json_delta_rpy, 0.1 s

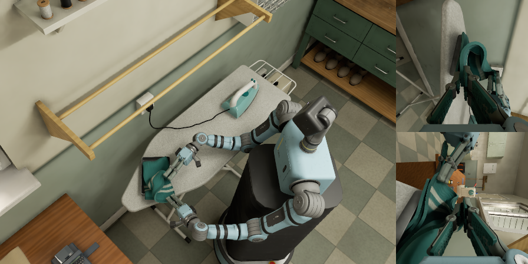R 555 -43 1004, 64 75 -18, 11 13 98, 4. L 543 46 939, 50 -78 -38, 20 -32 93, 5. Camera 568 733 2571, -8 -54 -84, -100 4 7

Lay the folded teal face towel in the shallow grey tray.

{"right": {"position": {"x": 0.1, "y": -0.9, "z": 1.3}, "grip": 0.05}, "left": {"position": {"x": 0.1, "y": -0.7, "z": 3.9}, "rotation": {"roll": -0.7, "pitch": -0.4, "yaw": 0.3}, "grip": 0.00}}
